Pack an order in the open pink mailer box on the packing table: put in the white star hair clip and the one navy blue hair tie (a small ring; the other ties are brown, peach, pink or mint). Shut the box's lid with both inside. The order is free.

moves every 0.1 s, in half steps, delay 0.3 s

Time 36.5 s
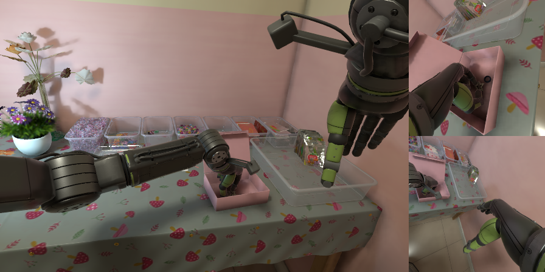C525 R551539322500600499556500583096t515488623i521606624m504606625r487607622l472604602e577519243 L524607389500600500444500417006t518469607i518440608m507456565r490458558l478459552e443561331

Lt500502500i500498500
Lt500505500i500495500
Lt499506500i499492500m500500502r500500502l500500502
Lt499503500m500501505r500500503l500500503
Lt499501499m500501507r500500504l500501503
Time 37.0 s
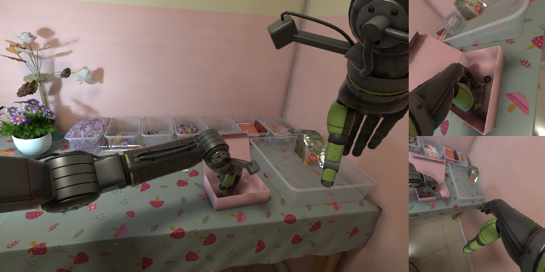C525 R551539322500600499556500583096t515488623i521606624m504606625r487607622l472604602e577519243 L524607389500600500444500417007t518470607i518439608m507456565r490458558l478459552e443561331

Lt500499499m500500506r500499503l500500503
Lm500500504r501502504
Lm500500503r500502504l501500502
Lr500502503
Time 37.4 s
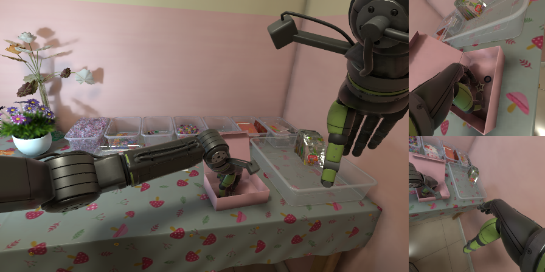C525 R551539322500600499556500583096t515488623i521606624m504606625r487607622l472604602e577519243 L524607389500600500444500417015t517474607i517432608m507457571r490458562l478460556e443561331

hold
L499498498r500500501l500501501
L499488498t499511502i499489501
L499472498t498516510i498480514
